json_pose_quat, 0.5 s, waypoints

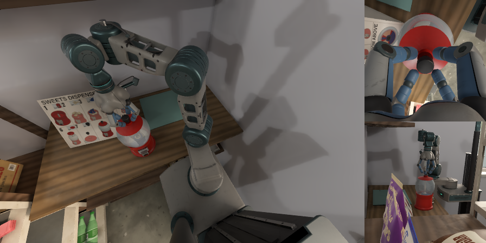R 376 238 292, 0 0 -100, -88 47 0, 43, tips 0 -31 157, 31 0 158, 0 31 157, -31 0 157. Base. Camera 5 135 706, 51 -22 -83, -39 -92 0
{"arm": {"position": [0.376, 0.238, 0.292], "rotation": [0.002, -0.514, 0.858, 0.001], "gripper": 0.043, "thumb": [0.000, -0.031, 0.157], "index": [0.031, 0.000, 0.158], "middle": [0.000, 0.031, 0.157], "ring": [-0.031, 0.000, 0.157]}, "base": [0.000, 0.000, 0.000]}

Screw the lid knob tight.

{"arm": {"position": [0.376, 0.239, 0.291], "rotation": [-0.001, -0.845, 0.535, 0.000], "index": [0.032, 0.000, 0.158], "ring": [-0.032, 0.000, 0.157]}}
